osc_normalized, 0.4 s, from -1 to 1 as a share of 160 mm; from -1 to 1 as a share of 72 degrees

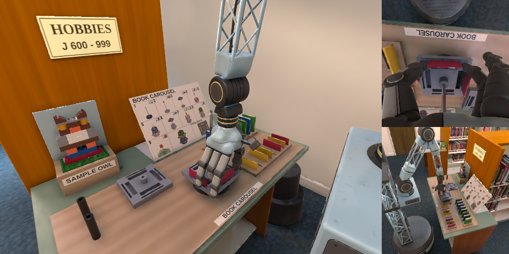R 440 17 88, -2 1 -100, 9 100 1, 80, tips 0 -54 176, 30 94 176, 0 50 178, -30 94 176. Camera 182 450 499, 62 -66 -43, -74 -67 -5

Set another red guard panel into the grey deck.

[0.000, 0.000, 0.000, 0.000, 0.000, 0.000, -0.16, 0.000, -0.041, 0.006, 0.000, 0.025, -0.012, 0.000, 0.033, 0.000, 0.000, 0.025, -0.012]
